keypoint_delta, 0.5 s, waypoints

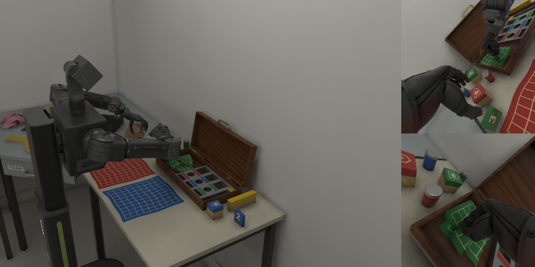R -139 984 1816, -2 100 -2, 70 3 72, 0, tips 11 33 103, 19 44 106, 2 46 105, -11 46 102, -23 48 92. L -329 892 1934, 18 98 2, -98 18 -13, 60, tips 13 -3 104, 18 -76 105, 3 -76 105, -11 -76 102, -23 -77 91. Base. Camera 1048, 1 42 91, 100 -2 0

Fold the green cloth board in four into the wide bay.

R508500498501500483504500520t501490501i500511500m501509500r500509500l500509500 L500500500504500501496501500t500500500i500500500m500500500r500500500l500499500 B500500500
